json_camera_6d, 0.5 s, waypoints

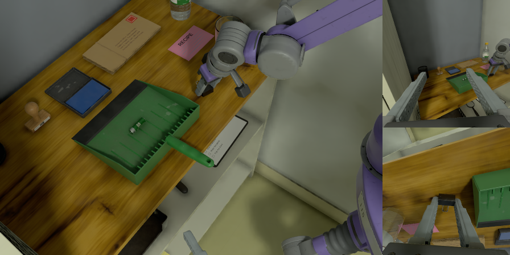R 37 -101 1086, -20 29 94, -83 45 -32, 31. L -41 177 582, -49 -68 55, 87 -40 28, 80. Camera 1657, 0 -57 -82
{"right": {"position": [0.037, -0.101, 1.086], "rotation": [0.515, 0.844, -0.152, -0.834, 0.452, -0.317], "gripper": 0.031}, "left": {"position": [-0.041, 0.177, 0.582], "rotation": [-0.028, -0.620, -0.784, 0.872, -0.398, 0.284], "gripper": 0.080}}

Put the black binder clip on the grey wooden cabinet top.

{"right": {"position": [0.037, -0.086, 1.108], "rotation": [0.518, 0.841, -0.155, -0.834, 0.456, -0.311], "gripper": 0.048}, "left": {"position": [-0.041, 0.177, 0.582], "rotation": [-0.028, -0.620, -0.784, 0.872, -0.398, 0.284], "gripper": 0.080}}
